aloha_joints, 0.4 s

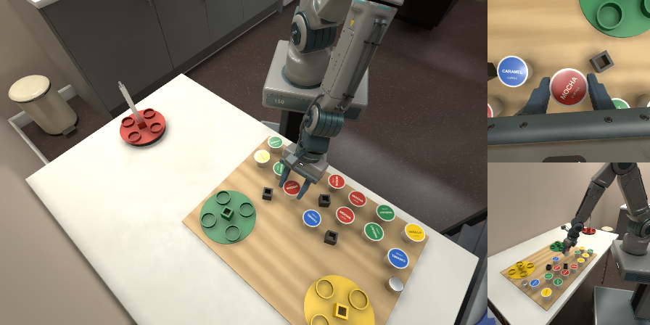R joints -32 30 -25 130 -7 4 43, 506 29 83, 34 -16 -93, -41 -91 0, 49. Torso joints 484. Base. Camera 862 5 743, -52 -16 -84, -26 97 -3
[-0.555, 0.530, -0.441, 2.277, -0.126, 0.062, 0.754, 0.45, 0.484, 0.000, 0.000, 0.000]

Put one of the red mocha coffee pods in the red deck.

[-0.233, 0.397, -0.347, 2.395, -0.232, 0.010, 0.585, 0.43, 0.484, 0.000, 0.000, 0.000]
